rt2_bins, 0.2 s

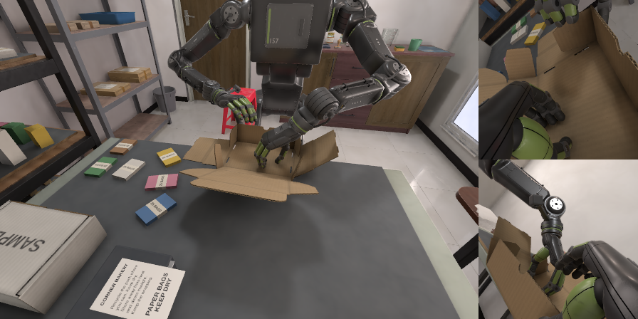R 397 -95 89, 49 54 -68, 45 51 73, 69, tips 15 4 125, 21 88 126, 4 89 125, -13 89 122, -28 91 108. L 506 4 25, 1 -1 -100, -16 99 -2, 24, tips 15 -30 123, 21 -68 124, 4 -71 125, -13 -73 122, -28 -75 109. Base. Camera 1048 18 437, -78 -17 -61, -21 98 -1

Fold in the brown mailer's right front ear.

0 123 120 128 130 126 130 73 128 128 128 128 128 128 128 128 128 128 128 128 128 128 128 128 128 128 128 128 128 162 128 128 128 128 128 128 128 128 128 128 128 128 128 128 128 128 128 128
